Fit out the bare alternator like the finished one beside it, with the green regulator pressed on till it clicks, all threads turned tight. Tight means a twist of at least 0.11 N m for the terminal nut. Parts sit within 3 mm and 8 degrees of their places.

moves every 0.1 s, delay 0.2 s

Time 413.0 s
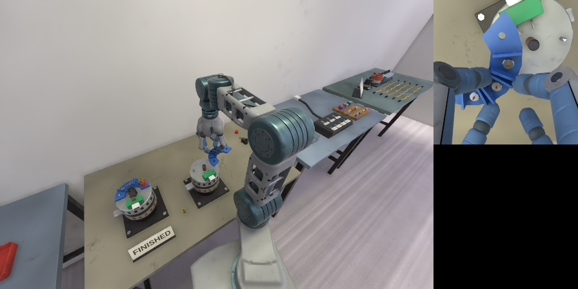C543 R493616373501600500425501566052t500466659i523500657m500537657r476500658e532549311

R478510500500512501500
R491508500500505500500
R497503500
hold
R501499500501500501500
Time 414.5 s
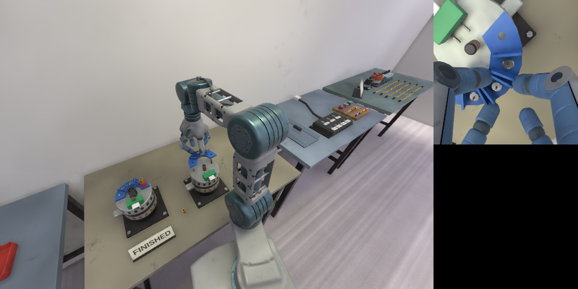C543 R479620373500600500448500585052t500466659i523500657m500537657r476500658e522550315

R500505500
R500505500
R500505500
R501505500
R501505500
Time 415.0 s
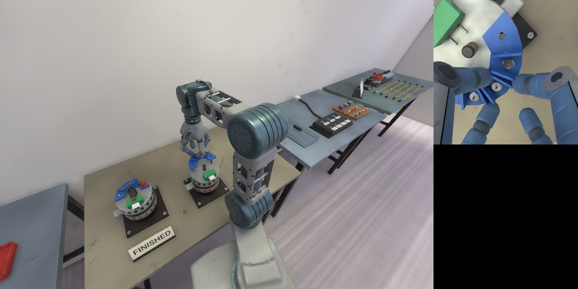C543 R479623373500600500448500585052t500466659i523500657m500537657r476500658e522550315

R500505500
R500506500
R500506500
R500505500
R500505500
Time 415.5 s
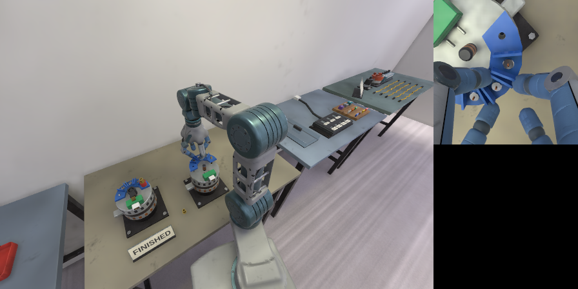C543 R479626373500600500448500585052t500466659i523500657m500537657r476500658e522550316

R500505500
R500505500
R500505500
R500505500
R500505500
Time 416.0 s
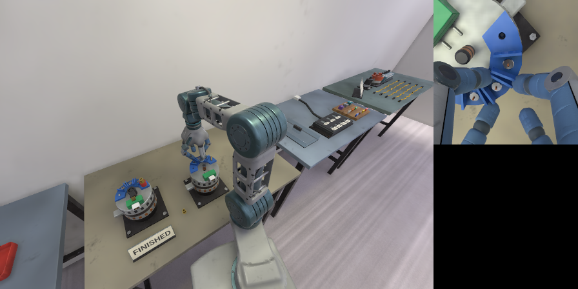C543 R479629373500600500448500585052t500466659i523500657m500537657r476500658e521550316

R500505500
R500506500
R500505500
R500503500
hold
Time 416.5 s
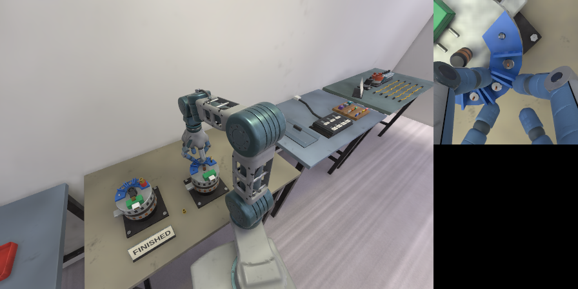C543 R479632373500600500448500585052t500466659i523500657m500537657r476500658e521550317

hold
Rt500508496i508500500r492500500
Rt500482499i509500499r491500499
Rt500481498i508500498r492500498
Rt500478499i508500499r492500499
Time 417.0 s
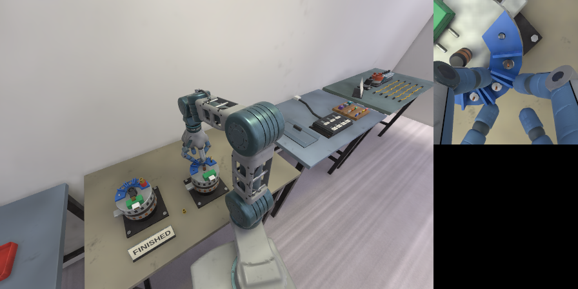C543 R479632373500600499448501585052t500466658i527500657m500537657r473500657e521550317

Rt500486500i501500500r499500500
Rt500490503i498500501r502500501
Rt500492504i496500501r504500501
Ri497500501
hold
